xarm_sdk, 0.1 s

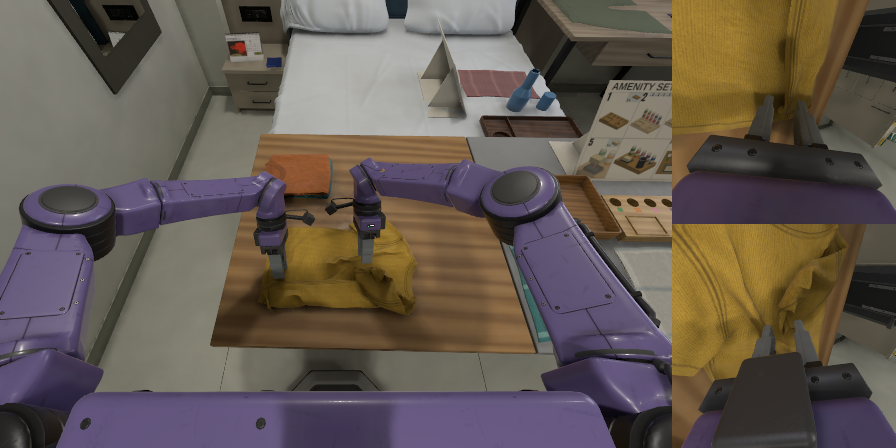R 462 -77 55, -53 -1 -85, -84 -13 53, 30. L 422 144 52, -53 -6 -85, -85 2 53, 30. Base. Head 0 57. Camera 120 0 737, 54 0 -84, 0 -100 0
right.set_servo_cartesian([461.9, -76.9, 54.6, 148.0, 3.5, -83.2])
right.set_gripper_position(271)
left.set_servo_cartesian([422.0, 144.0, 52.2, 148.0, -3.4, -89.1])
left.set_gripper_position(274)
base.move(0.0, 0.0, 0.0)
head.move(-0.1, 57.3)

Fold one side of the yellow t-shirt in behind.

right.set_servo_cartesian([466.3, -102.5, 72.0, 152.0, 3.3, -84.5])
right.set_gripper_position(299)
left.set_servo_cartesian([428.1, 158.9, 69.8, 152.1, -3.4, -89.3])
left.set_gripper_position(301)
head.move(-0.1, 57.2)
